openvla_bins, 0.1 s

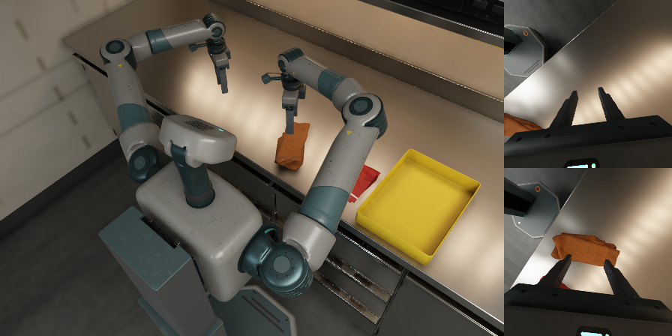R 143 -165 1440, 8 63 77, 21 -77 61, 80. L -117 -326 1597, 7 63 77, -33 -71 62, 50. Base. Camera 2060, -7 -63 -77

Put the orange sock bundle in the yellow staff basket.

129 138 140 128 128 128 160 128 128 128 128 128 128 100 128 128 128
